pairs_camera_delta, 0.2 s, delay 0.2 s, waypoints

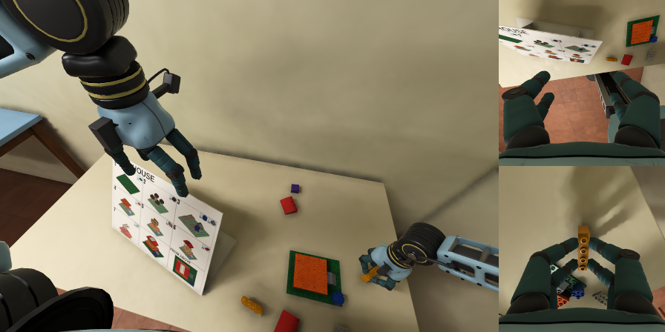R 369 311 602, 0 66 75, 55 63 -55, 10, tips 19 -10 130, 19 15 130, -19 14 130, -19 -12 130. L -143 7 332, 0 66 75, 92 30 -26, 89, tips 19 53 131, 19 -52 131, -19 -52 131, -19 52 131. Base. Head 14 49. Camera 708, 0 -66 -75

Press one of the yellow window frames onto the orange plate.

R: position x=+1 y=-6 z=-8 grip=-10 thumb thumb_x=+0 thumb_y=+15 thumb_z=-7 index index_x=+0 index_y=-25 index_z=-12 middle middle_x=+0 middle_y=-25 middle_z=-13 ring ring_x=+0 ring_y=+23 ring_z=-12 | L: position x=+0 y=+0 z=+0 rotation rx=-0.3 ry=+0.0 rz=-0.1 thumb thumb_x=+0 thumb_y=+0 thumb_z=+0 index index_x=+0 index_y=-1 index_z=+0 middle middle_x=+0 middle_y=-1 middle_z=+0 ring ring_x=+0 ring_y=+1 ring_z=+0 | base forward=+0 left=+0 turn_left=+0.0
